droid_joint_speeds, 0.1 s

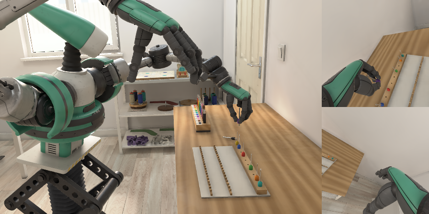R joints 8 121 31 90 114 -79 15, 482 -387 434, 0 0 -100, 100 0 0, 96, tips 15 -12 123, 21 106 124, 4 106 125, -13 107 122, -28 104 102. L joints 119 44 -106 93 83 -51 32, 630 132 180, 6 -1 -100, -93 37 -6, 3, tips 16 -37 124, 24 -55 126, 7 -56 125, -10 -43 56, -22 -42 51. Torso joints 200. Base. Camera 603 -880 522, -24 93 -28, 97 24 -5

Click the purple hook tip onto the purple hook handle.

[0.00, -0.01, -0.01, 0.01, -0.01, 0.00, 0.00, 0.00, 0.000, 0.000, 0.000, 0.000, 0.000, 0.000, 0.000, 0.000, 0.000, 0.000, 0.000, 0.000, 0.000, 0.000, 0.000, 0.18, 0.68, -0.03, 0.53, -0.26, -0.26, 0.35, 1.00, 0.000, 0.000, 0.000, 0.000, 0.000, 0.000, 0.000, 0.000, 0.000, 0.000, 0.000, 0.000, 0.000, 0.000, 0.000, 0.003, 0.000, 0.000, 0.00]
